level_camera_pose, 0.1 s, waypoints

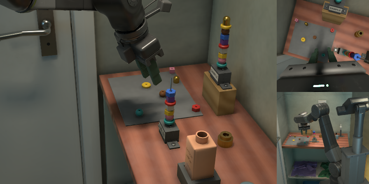R 31 504 914, 31 93 21, 56 0 -83, 31. Camera 1468, 0 51 86, 100 0 0
R508626478531593521556500417031

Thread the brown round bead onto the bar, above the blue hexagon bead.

R514636494526592528574500433031
